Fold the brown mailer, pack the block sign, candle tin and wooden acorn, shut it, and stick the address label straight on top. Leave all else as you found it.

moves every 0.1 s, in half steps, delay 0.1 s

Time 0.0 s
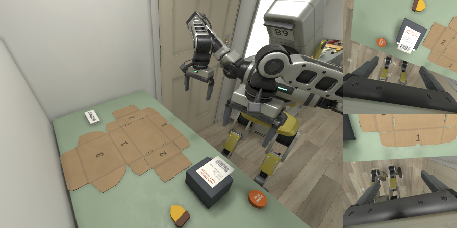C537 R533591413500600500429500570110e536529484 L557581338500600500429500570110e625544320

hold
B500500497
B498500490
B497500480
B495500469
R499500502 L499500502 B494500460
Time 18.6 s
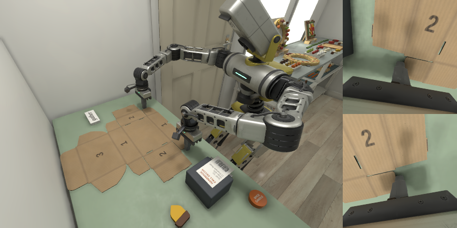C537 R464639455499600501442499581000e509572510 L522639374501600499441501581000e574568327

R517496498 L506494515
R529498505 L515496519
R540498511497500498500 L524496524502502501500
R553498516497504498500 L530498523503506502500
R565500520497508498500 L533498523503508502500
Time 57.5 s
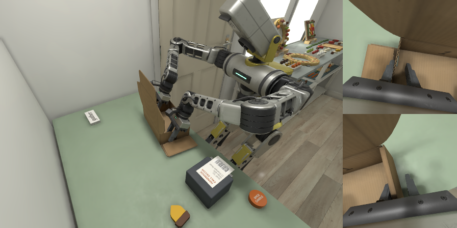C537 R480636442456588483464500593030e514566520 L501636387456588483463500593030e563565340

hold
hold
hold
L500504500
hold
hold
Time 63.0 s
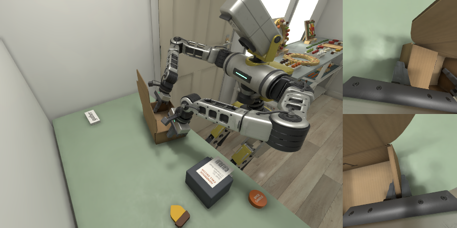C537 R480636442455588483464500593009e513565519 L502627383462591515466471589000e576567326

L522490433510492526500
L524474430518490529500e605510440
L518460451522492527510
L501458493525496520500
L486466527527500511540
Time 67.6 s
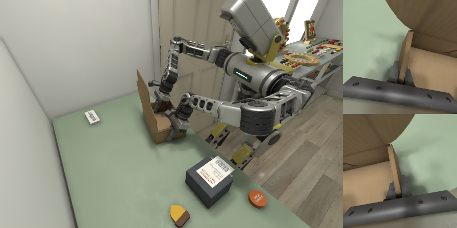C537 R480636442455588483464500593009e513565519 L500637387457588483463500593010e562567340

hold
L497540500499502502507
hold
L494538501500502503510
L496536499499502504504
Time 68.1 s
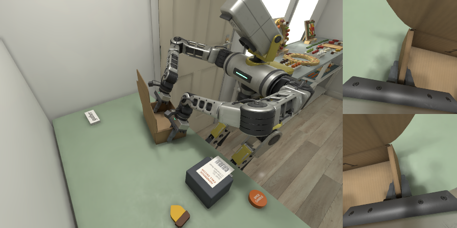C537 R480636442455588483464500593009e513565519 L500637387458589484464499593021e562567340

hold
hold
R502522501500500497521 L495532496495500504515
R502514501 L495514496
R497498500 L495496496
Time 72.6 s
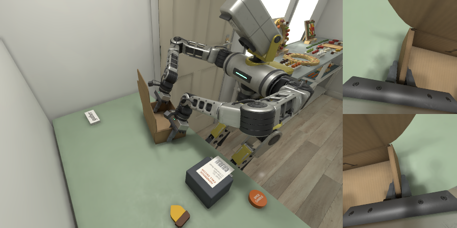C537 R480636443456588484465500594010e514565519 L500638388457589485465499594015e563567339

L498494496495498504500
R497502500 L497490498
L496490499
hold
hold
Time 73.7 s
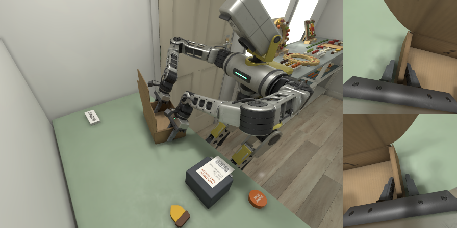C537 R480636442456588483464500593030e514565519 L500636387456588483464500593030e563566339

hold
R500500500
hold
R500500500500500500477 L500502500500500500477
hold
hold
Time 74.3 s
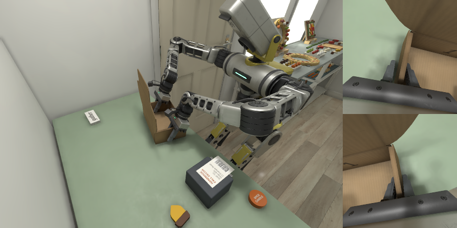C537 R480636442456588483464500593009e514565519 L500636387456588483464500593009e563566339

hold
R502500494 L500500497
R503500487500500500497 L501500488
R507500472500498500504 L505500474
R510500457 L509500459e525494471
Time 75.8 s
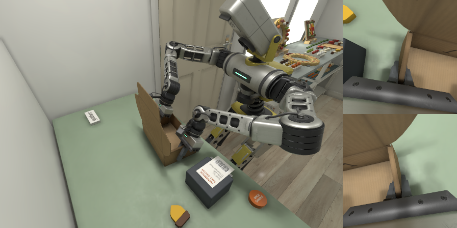C537 R483636410459588478452500588009e507565491 L511636359459588477452500588010e581565323

R498500496500496500500 L502500501
hold
R500500500500498500521 L499500502500500500521
hold
hold
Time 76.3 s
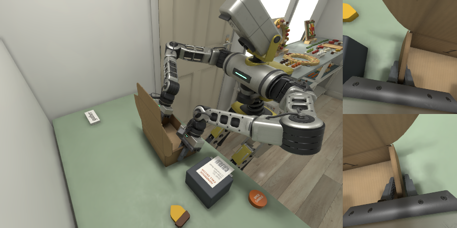C537 R483636410459588477450500587030e507565491 L511636359459588476451500587031e582565322

hold
R500484503 L503478502
R505458504 L511438506
R508438506500502500500 L520410503502498497500
R507434508500506500500 L532408497506494492500
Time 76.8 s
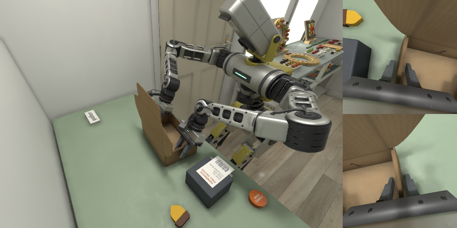C537 R484628410459588477450500587030e507561493 L513624359460589477450500587030e585560322

R507438513498514499500e510464510 L549426483510490487503e548466484
R504444524498526496500 L567452466514490483500e565480475
R500454538499534494503 L580474453515488481512
R496466550499536494500 L583488448515488481500
R492480559501538496509 L585496447513488480511
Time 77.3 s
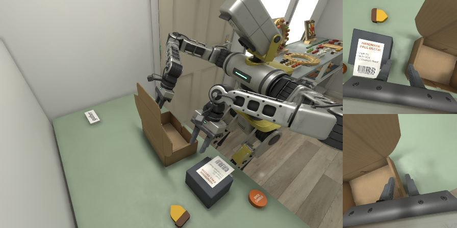C537 R484614419458589486473502596030e510553498 L532612350476596485442498581043e603557315

R491492564501538496500 L585496447513486480500
R491498564499536494513 L585496447513486480510
R488500564498536496500 L585496447513488480500
R485500565501536496507e510496533 L585496447514488483510
R478502561501538496500e509496527 L584496444512490484500
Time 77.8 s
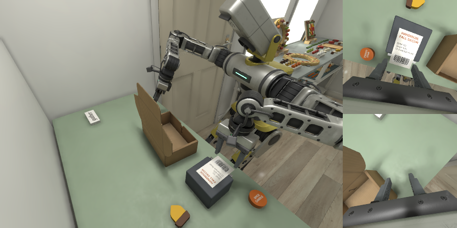C537 R481613437459591500508503600053e512553507 L556610335494600496432499573074e626564311

R467502555499538494507 L581502444507492488511
R459506549499536494500 L579514445503496492500
R451508540499536494507 L566538445
R445506531500536497500 L549564447498500499500
R440508524500536497507 L528560461
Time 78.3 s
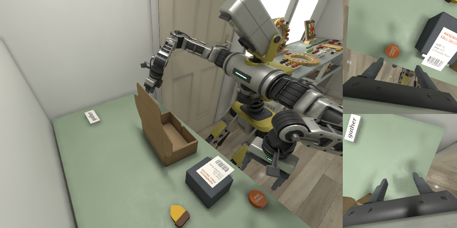C537 R469614449466593513543503590067e512555510 L575618320500600500430499571085e646575314

R438510520499536494500 L511530483
R437510519499536494505
R437510519500536497500e489506459
R440508519500536497500
R442506519500534497500
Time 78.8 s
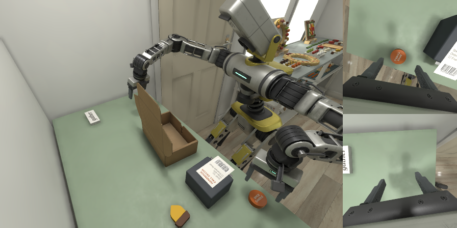C537 R452616455477595523572501570079e509558499 L576622318500600500430500571085e648576315

R456506514500526497500
R477504507498514499500
R490500503
hold
hold
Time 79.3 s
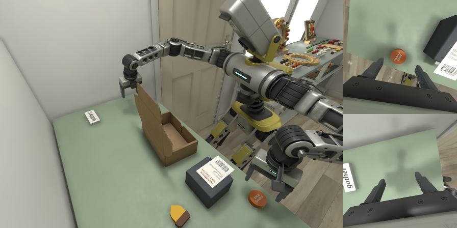C537 R446617457482595525580500560079e508560493 L576622318500600500430500571085e648576315

hold
R502500501 L502500501 B501500500
R508500503 L508500503 B503500500
R513500505 L513500505 B507500500
R519500508 L518500506 B510500500
R521502509 L522500507 B512500500
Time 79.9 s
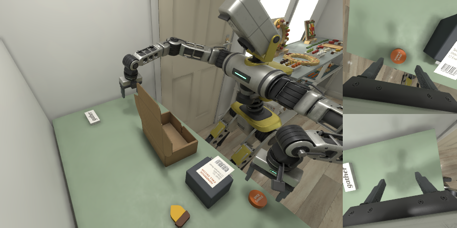C537 R446617457481595524580500560079e506560496 L576622318500600500430500571085e648577315

R523500510 L524500508 B513500500
R523498510 L523500510e517518511 B512500500
R519500508 L519500508 B511500500
R516500505 L516500505 B508500500
R509500505 L509500505 B505500500
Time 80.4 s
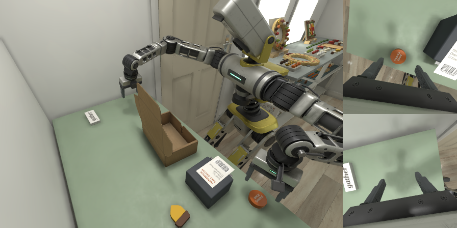C537 R446617457481595524580500560079e501559500 L576622318500600500430500571085e647581315

hold
R500500503 L497500500
B499500502
R499500502500502500500 L497500500 B500500503
R500500503 B500500504
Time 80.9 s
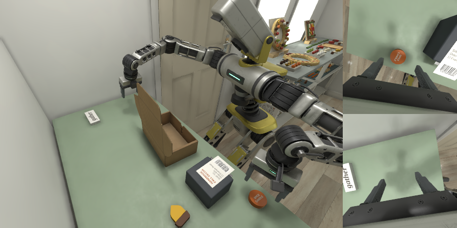C537 R446617457481595524580500560079e500559500 L576622318500600500429500571085e647581315

R501502506 L494500501500502500500 B500500504
R501500508 L493500502 B500500505
R500500510500502500500 L493500502500502500500 B500500507
R501500511 L492500501500502500500 B500500508
R502500514500502500500 L489500501500502500500 B500500508
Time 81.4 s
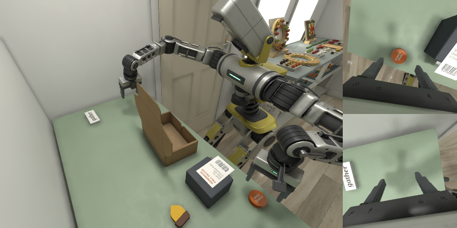C537 R445617455481595524579500561079e499559499 L577622318500600500429500570085e648580315

R502500517500504500500 L488500503500504500500 B500500509
R502500520500504500500e505492514 L486500505 B500500510
R502498520500504500500 L485500503500504500500 B500500511
R501498521500504500500 L483500502500504500500 B500500512
R503502525500504500500 L482500504500504500500 B500500513
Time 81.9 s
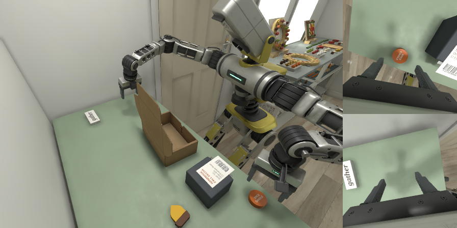C537 R445617454481595524579500561079e498558499 L578622318500600500429500570085e649577315

R503500525500504500500 L481500505500504500500 B500500514
R503500528500506500500 L479500504500504500500 B500500514
R504500531500506500500 L476500504500506500500 B500500515
R503500532500506500500 L475500506500506500500 B500500516
R503500532500506500500 L475500506500506500500 B500500517
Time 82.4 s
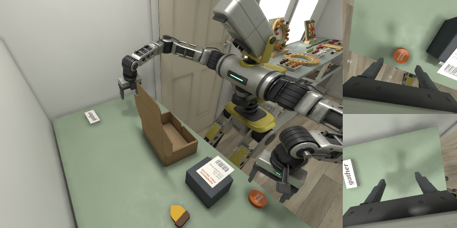C537 R445617453481595524579500562079e496559500 L579622317500600500428500569085e650574315

R504500534500506500500 L475500506502506501500 B500500517
R505500536500506500500 L472500506502508501500 B500500518
R505500539500508500500 L471500508499508502500 B500500519
R505500539501508498500 L469500507499506502500 B500500519
R504500541501508498500 L469498507500506500500 B500500520
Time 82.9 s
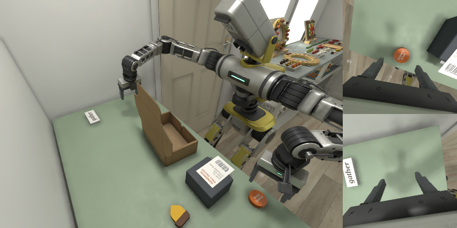C537 R445617452481595524578500562079e494560500 L580622317500600500428500569085e652571315

R505500542500506500500 L468500505500508500500 B500500521
R506500545500508500500 L467500507500508500500 B500500521
R504500546502508501500e514496534 L465500509500508500500 B500500521
R504500546502508501500e514498534 L465500509500508500500e465480490 B500500522
R504498546500510500500 L464500507500508500500 B500500523
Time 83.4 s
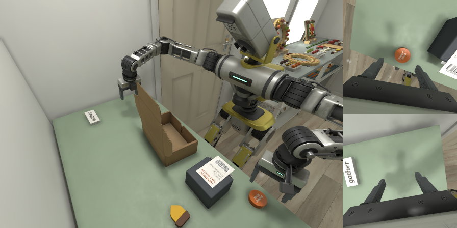C537 R445617452480595524578500563079e492560501 L580622317500600500427500569085e652566316

R505500549500510500500 L464498507500510500500 B500500523
R505500549500508500500 L463500509500510500500 B500500523
R506500551500508500500 L461500508500508500500 B500500523
R506500551500510500500 L461500508500510500500 B500500524
R505500552500510500500 L461500508499510502500 B500500524
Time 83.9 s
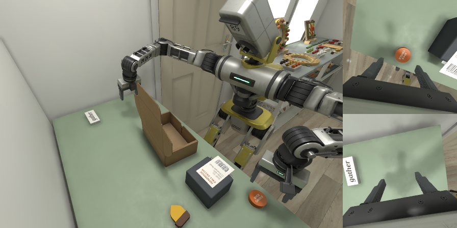C537 R445617451480595524578500563079e490564501 L580622317500600500427500568085e652563317

R505500552501510498500 L461500508499510502500 B500500524
R507500553501510498500 L460500509500510500500 B500500524
R505500552500510500500 L460500509500510500500 B500500525
R505500555500510500500 L460500509500508500500 B500500525
R505500555500510500500 L460500509500508500500e461486495 B500500525
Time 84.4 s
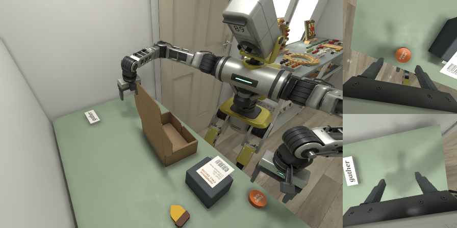C537 R445617451480595524578500563079e489569501 L581622317500600499427500568085e653561320

R505500555500510500500 L458500508500510500500 B500500524
R505500555500510500500 L458500508500510500500 B500500524
R505500555500510500500 L460500509502510501500 B500500525
R505500552500510500500 L460500509502510501500 B500500525
R507500553501510498500 L460500509500510500500 B500500524
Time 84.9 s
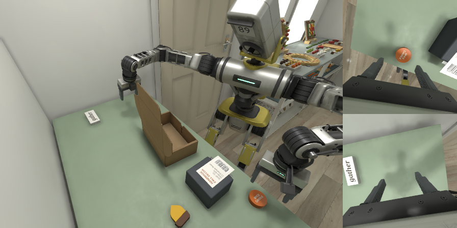C537 R445617451480595524578501563079e489575501 L581622317500600500427500568085e652559323

R505500555501508498500 L458500508499510502500 B500500524
R505502555500510500500 L458500508499510502500 B500500524
R505500552502510501500e523528528 L460500509500510500500 B500500524
R505500552502510501500e523528528 L460500509500510500500 B500500523
R505500552500510500500e523528526 L460500509500510500500 B500500523
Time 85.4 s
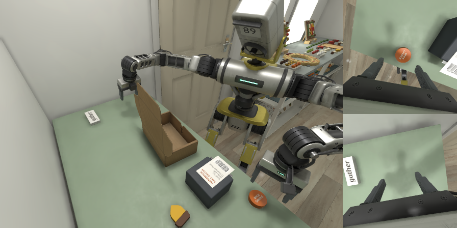C537 R445617451480595524578500563079e490582499 L581622317500600500427500568085e652559326

R508502552501510498500e525520530 L460500509500510500500 B500500523
R506502551500508500500e525510530 L461500508500508500500e460494499 B500500522
R506500551500508500500e525506530 L463500509500508500500e464494500 B500500522
R505500549500510500500e525506527 L464500507500510500500e464496500 B500500521
R505500549500510500500e525506527 L464500507500508500500 B500500521
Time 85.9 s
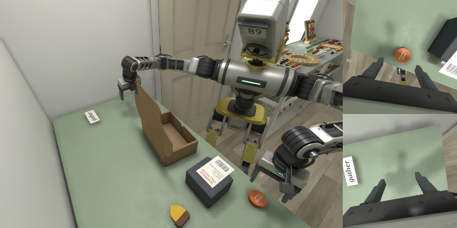C537 R445617451480595524578500563079e492586498 L580622317500600500427500569085e651558329

R504500546500508500500 L464500507500508500500 B500500520
R504500546500508500500 L465500509499508502500 B500500520
R506500545500508500500 L467500507499508502500 B500500519
R505500542501508498500 L467500507500508500500 B500500518
R505500542501508498500 L467500507500508500500 B500500518
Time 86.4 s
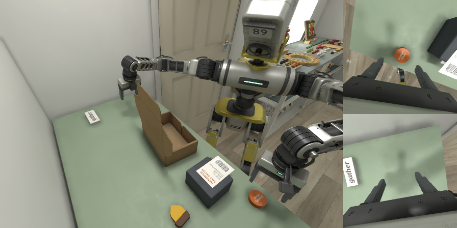C537 R445617452480595524578500563079e494588496 L580622317500600500427500569085e650558333

R504500541500508500500e521502522 L469500507500508500500 B500500517
R504500541502508501500e521500522 L472500506500506500500 B500500516
R503500538502506501500e521500522 L471500508500506500500 B500500516
R503500535500506500500 L472500506500508500500 B500500515
R504500534500506500500 L474500505500506500500 B500500514
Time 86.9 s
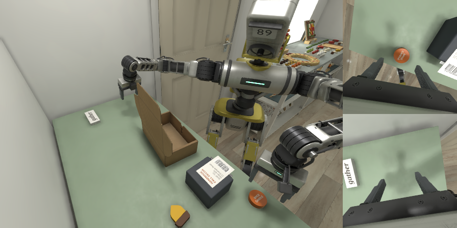C537 R445617453480595524578500562079e496589495 L579622317500600500428500569085e648559336

R504500534500506500500 L474500505500506500500 B500500513
R504500531500506500500 L476500504500506500500 B500500512
R504500531500506500500 L478500506500506500500 B500500512
R503500528500506500500 L481500505499504502500 B500500511
R503500525500504500500 L481500505500504500500 B500500510
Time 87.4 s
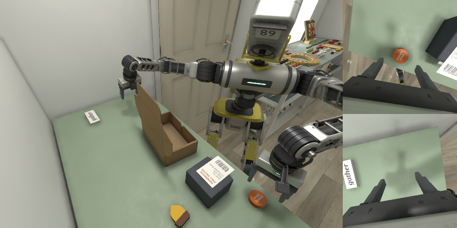C537 R445617454481595524579500562079e497589494 L578622317500600500428500570085e647560338

R502500524500504500500 L482500504500504500500 B500500509
R501500521500504500500 L484500505500504500500 B500500508
R502500520500504500500 L485500503500504500500 B500500507
R504500518500504500500 L486500502500504500500 B500500506
R502500517 L488500503 B500500505
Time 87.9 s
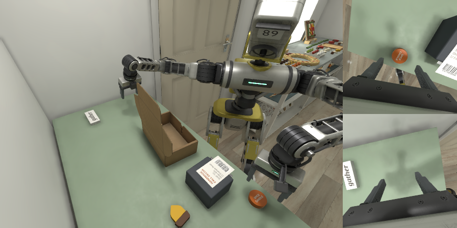C537 R445617455481595524579500561079e499590494 L577622318500600500429500570085e646560340

R502500514500502500500 L490500503500502500500e490494503 B500500504
R501500511 L490500503500502500500 B500500503
R501500508500502500500 L493500502500502500500
R501500508 L494500501500502500500
hold
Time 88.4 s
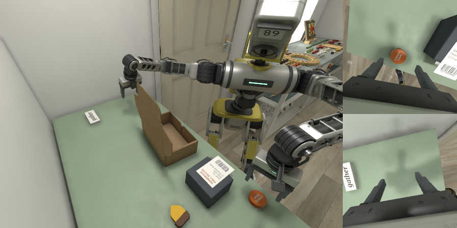C537 R446617457481595524580501560079e501590494 L576622318500600500429500571085e644560341

R500500503 L497500500
hold
hold
R464504475e471466482
R428506449e444438461
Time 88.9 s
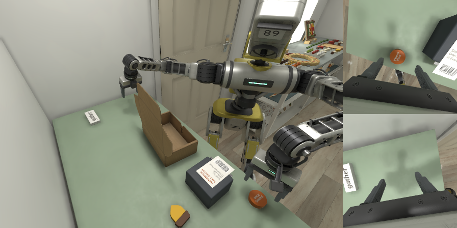C537 R443617456481595524580501560079e499587493 L576621318500600500430500571085e644560341

R416510439e438428449
R414510441e440440438
R414508441e441468426
R416508439500498500500
R416510439
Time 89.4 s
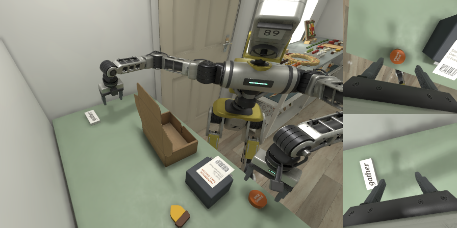C537 R419620439482595525580499560079e482575474 L576622318500600500430500571085e644560341

R416508439
R419508444
R425506449
R450504466
R478500483
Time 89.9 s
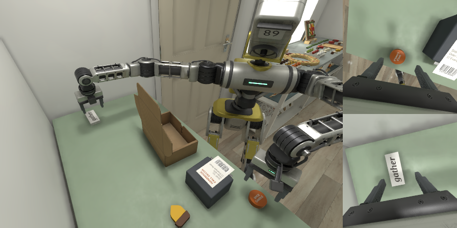C537 R400622425482595525580499560079e473575447 L576622318500600500430500571085e644560341

R492498497
hold
hold
R494538498 L507542498
R490574497 L512582494
R491576498 L509584495
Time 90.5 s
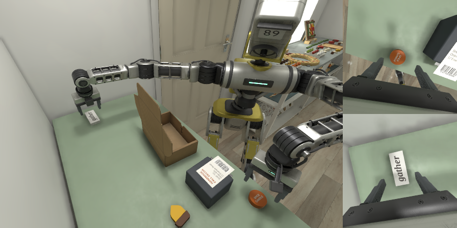C537 R398628425481595525580500561079e473576443 L577628318500600500430500571085e645565340

R497556500500500500492 L502560497500500500491
R500532500 L500532500
R500512500 L500512500
hold
hold
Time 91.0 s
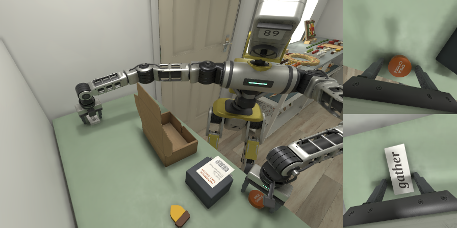C537 R398638425481595525580500561071e473578442 L577639317500600500430500571085e644569339

R500500500500500500460 L500498500500500500460
R500500500500500500460 L500498500500500500460
R500500500500500500460 L500500500500500500460
R500500500500500500490 L500500500500500500490
R500492500500500500490 L500492500500500500490e499486502
